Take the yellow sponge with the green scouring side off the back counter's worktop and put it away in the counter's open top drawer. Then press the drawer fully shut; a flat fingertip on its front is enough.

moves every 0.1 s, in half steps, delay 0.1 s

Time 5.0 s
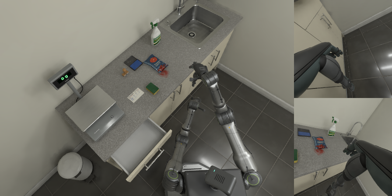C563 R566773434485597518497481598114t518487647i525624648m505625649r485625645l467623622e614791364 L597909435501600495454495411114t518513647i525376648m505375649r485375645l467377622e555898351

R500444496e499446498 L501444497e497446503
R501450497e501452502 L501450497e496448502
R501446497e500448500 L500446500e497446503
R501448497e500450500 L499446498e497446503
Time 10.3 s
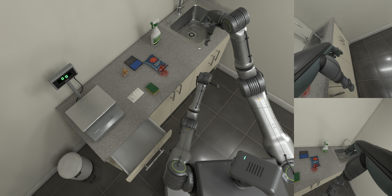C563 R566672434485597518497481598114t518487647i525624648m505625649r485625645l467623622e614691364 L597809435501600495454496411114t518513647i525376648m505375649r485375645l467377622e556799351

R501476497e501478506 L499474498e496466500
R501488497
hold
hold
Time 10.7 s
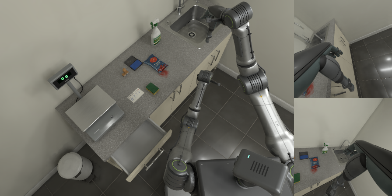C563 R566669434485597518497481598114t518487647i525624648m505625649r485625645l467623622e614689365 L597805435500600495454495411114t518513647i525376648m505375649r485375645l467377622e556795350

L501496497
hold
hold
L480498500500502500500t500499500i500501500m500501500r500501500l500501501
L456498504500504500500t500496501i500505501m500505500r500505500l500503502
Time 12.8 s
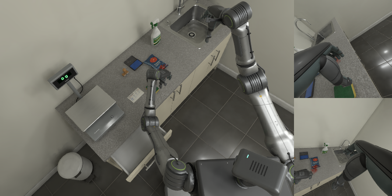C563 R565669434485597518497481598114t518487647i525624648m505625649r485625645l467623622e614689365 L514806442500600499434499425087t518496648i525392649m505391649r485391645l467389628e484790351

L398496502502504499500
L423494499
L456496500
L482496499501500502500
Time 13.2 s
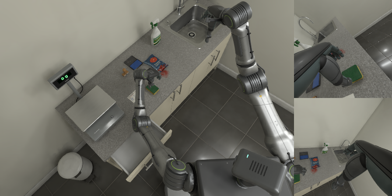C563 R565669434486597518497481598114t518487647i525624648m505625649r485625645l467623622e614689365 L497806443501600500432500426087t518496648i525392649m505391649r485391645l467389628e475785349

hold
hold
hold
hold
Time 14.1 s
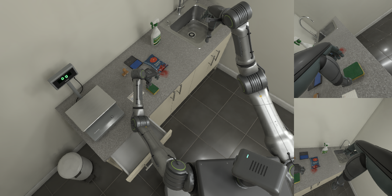C563 R566669434486597518497481598114t518487647i525624648m505625649r485625645l467623622e614689365 L495806443500600500432500426087t518496648i525392649m505391649r485391645l467389628e475785349

hold
L503516497t500499500i500501500m500502500r500502500l500502501
L501538497t500496500m500501500
L501566497t500492500i500503500m500502500
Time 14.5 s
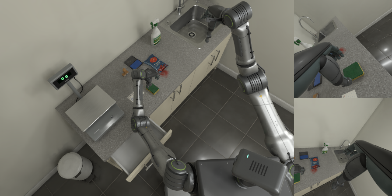C563 R566669434486597518497481598114t518487647i525624648m505625649r485625645l467623622e614689365 L495809443500600500432500426085t518495648i525392649m505393649r485392645l467391629e475787349

L500584500t499500500i500501500m500501500
L500588500t500503500
L502584499t500504500
L501564497
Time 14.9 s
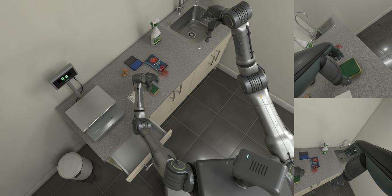C563 R566669434486597518497481598114t518487647i525624648m505625649r485625645l467623622e614689365 L495823443500600500432500426084t518495648i525393649m505393649r485393645l467391629e477792346

L501548497
L501526497
hold
L503502497
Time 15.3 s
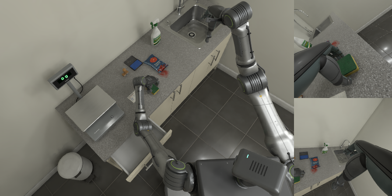C563 R566669434486597518497481598114t518487647i525624648m505625649r485625645l467623622e614689365 L495830443500600500432500426084t518495648i525393649m505393649r485393645l467391629e478795345

hold
hold
hold
Lt500496500i500503500m500503500r500503500l500502501
Lt500492500i500506500m500507500r500507500l500506501
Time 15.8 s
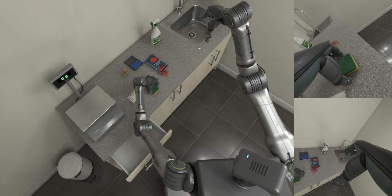C563 R566669434486597518497481598114t518487647i525624648m505625649r485625645l467623622e614689365 L495830443500600500432500426083t518494648i525394649m505394649r485393645l467391629e478795345

Lt500490500i500509500m500510500r500510500l500509501
Lt500489500i500510500m500511500r500510500l500509500
Lt500491500i500511500m500506500r500506500l500506499
Lt500497500i500505500m500505500r500505500l500501499
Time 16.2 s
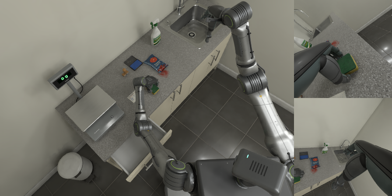C563 R566669434486597518497481598114t518487647i525624648m505625649r485625645l467623622e614689365 L495830443500600500432500426060t518483648i525406649m505405649r485405645l468404630e478795345

Lt500497500i500505500m500505500r500505500l500502499
Lt500496500l500503500
hold
Lt500495500
Lt500496499i500503499r500503500l499503500
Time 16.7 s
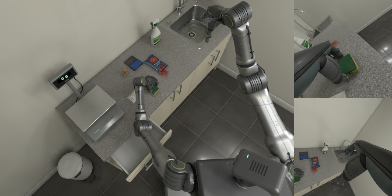C563 R566669434486597518497481598114t518487647i525624648m505625649r485625645l467623622e614689365 L495830443500600500432500426056t518483648i525409650m505409649r485409645l468407630e478795345

Lt500491499i500506499m500503499r500507500l499506500
Lt500486498i500508499m500505499
Lt500485498i500508499l500504500
L503488497m500504499r500504500l500503500
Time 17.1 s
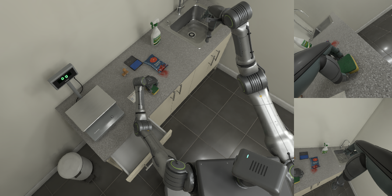C563 R566669434486597518497481598114t518487647i525624648m505625649r485625645l467623622e614689365 L495830443500600500432500426047t519477648i525414649m505412649r485414645l467413630e478795345

L503472497t500492499r500505500l500503500
L502450499t500496500i500504500m500503500l500503500
L502430499t499498500i500502500r500504499
L502424499t499498500r500504499
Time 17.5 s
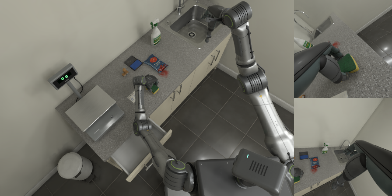C563 R566669434486597518497481598114t518487647i525624648m505625649r485625645l467623622e614689365 L495824444500600500432500426046t519478648i525414649m505414649r485416645l467417630e477793346

L503432497l500501500
L503452497t499497500
L503472497i500502500
Lm500501500
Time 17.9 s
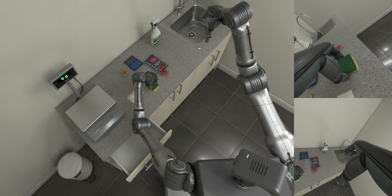C563 R566669434486597518497481598114t518487647i525624648m505625649r485625645l467623622e614689365 L495815443500600500432500426049t518481648i525414649m505414649r485417645l467417630e476789348

Lt500496500
Li500502500
hold
L502498495500502500500
L503500477
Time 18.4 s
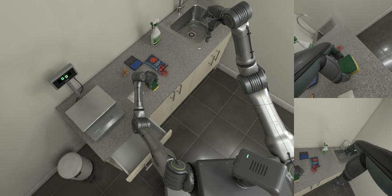C563 R566669434486597518497481598114t518487647i525624648m505625649r485625645l467623622e614689365 L495814443500600500432500426051t519482649i525414650m505414649r485417645l467417630e476789348

L503502453501504497500
L502506420502506495500
L503508395503508492500
L504510378503510492500
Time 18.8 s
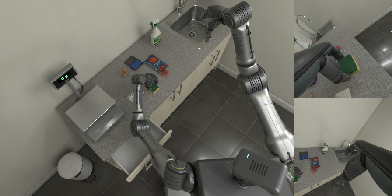C563 R566669434485597518497481598114t518487647i525624648m505625649r485625645l467623622e614689365 L495815435502600501430502428051t519482649i525414650m505414649r485417645l467417630e470795339

L506512368501512493500i500502500
L506512366499510494500
L507512365498510496500
L507512365497508497500
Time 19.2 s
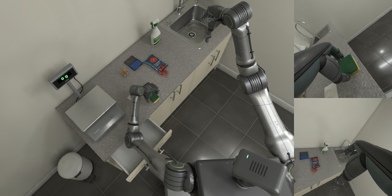C563 R566669434486597518497481598114t518487647i525624648m505625649r485625645l467623622e614689365 L496818413505600503426506432051t519482649i525413650m505414649r485417645l467417630e460804321

L507510365
L507512365496506500500
L507516365496504502500
L506524366497504503500
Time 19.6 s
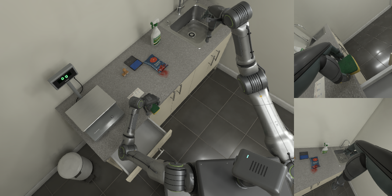C563 R566669434485597518497481598114t518487647i525624648m505625649r485625645l467623622e614689365 L496820391505600502424505435051t519482649i525413650m505414649r485417645l467417630e450806302

L501536370498504505500
L492552379498504505500
L481566390497506503500
L467580403
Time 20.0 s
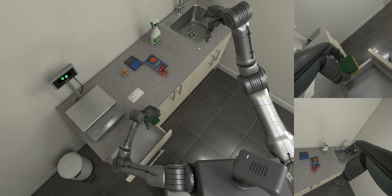C563 R566669434485597518497481598114t518487647i525624648m505625649r485625645l467623622e614689365 L495827370502600502423502437051t519482649i525413650m505414649r485417645l467417630e443807281

L460590415498506501500
L454598426498504501500
L453602435
L461606447499502503500
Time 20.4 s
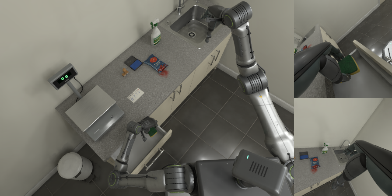C563 R566669434485597518497481598114t518487647i525624648m505625649r485625645l467623622e614689365 L488843356501600500421501439051t519482649i525413650m505414649r485417645l467417630e441806262

L470606458
L483592472
L493572484
L500554491
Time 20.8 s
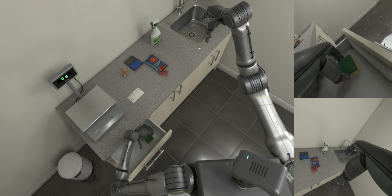C563 R566669434486597518497481598114t518487647i525624648m505625649r485625645l467623622e615689365 L483860349501600500420501439051t519482649i525414650m505414649r485417645l467417630e447812253

L502540495
L503524497
hold
hold
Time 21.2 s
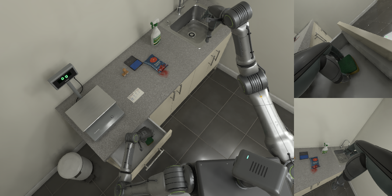C563 R566669434486597518497481598114t518487647i525624648m505625649r485625645l467623622e614689365 L483867349500600500420500439051t519482649i525414650m505414649r485417645l467417630e451815252

L501498497
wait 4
L500498500
hold
hold
